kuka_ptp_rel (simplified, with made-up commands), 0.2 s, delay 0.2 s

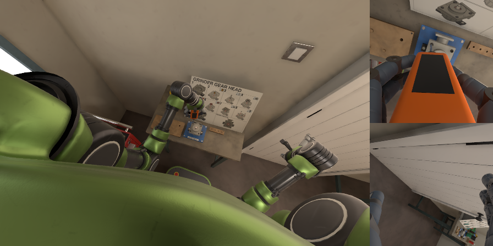R joints 31 -10 130 0 -110 0, 436 -432 242, 66 -39 -64, 55 -33 77, 126, tips 0 -75 146, 12 74 147, -12 74 147. L joints -9 0 116 36 -96 124, 460 99 195, 1 1 -100, 26 -97 0, 35, tips 0 27 143, 12 -26 145, -12 -25 146. Torso joints 755. Base. Head 20 66. Camera 89 20 918, 38 14 -91, 34 -94 0

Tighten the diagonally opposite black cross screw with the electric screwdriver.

R: PTP_REL {A1 -0.10, A2 0.12, A3 -0.12, A4 -0.05, A5 -0.03, A6 0.08}
L: PTP_REL {A1 0.09, A2 -0.20, A3 -0.47, A4 0.01, A5 0.46, A6 -0.43}
L: GRIP(20.4)
